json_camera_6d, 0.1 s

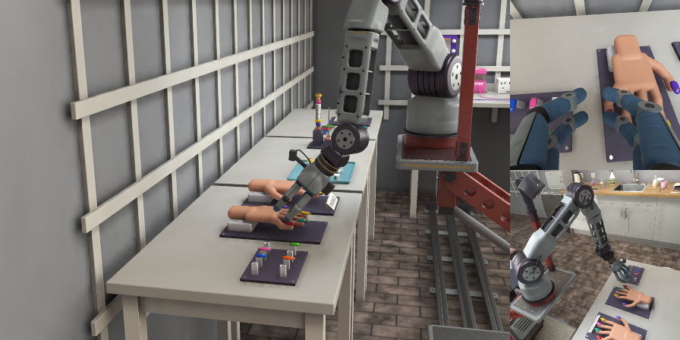R 78 101 1596, -61 70 37, 28 -25 93, 20, tips 18 -18 146, 18 18 147, -18 18 146, -18 -18 147. Camera 606, -2 -97 -26
{"arm": {"position": [0.078, 0.101, 1.596], "rotation": [-0.744, -0.667, 0.043, 0.280, -0.252, 0.926], "gripper": 0.020, "thumb": [0.018, -0.018, 0.146], "index": [0.018, 0.018, 0.147], "middle": [-0.018, 0.018, 0.146], "ring": [-0.018, -0.018, 0.147]}}

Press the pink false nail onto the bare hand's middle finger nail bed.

{"arm": {"position": [0.048, 0.114, 1.550], "rotation": [-0.750, -0.661, 0.030, 0.264, -0.257, 0.930], "gripper": 0.020, "thumb": [0.018, -0.018, 0.146], "index": [0.018, 0.018, 0.147], "middle": [-0.018, 0.019, 0.146], "ring": [-0.018, -0.018, 0.146]}}
